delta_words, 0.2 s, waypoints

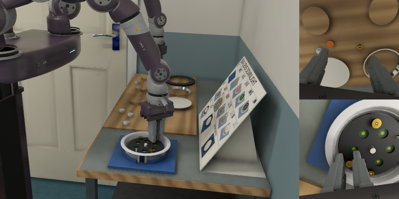R 38 502 968, 0 100 0, -84 0 -54, 17. L 40 413 1446, 0 100 -1, 45 1 89, 72. Base. Camera 553, 1 36 93, 100 -4 0

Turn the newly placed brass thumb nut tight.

R right 1 away 1 ccw 8 close 10 L right 0 tipaway 0 B500500500
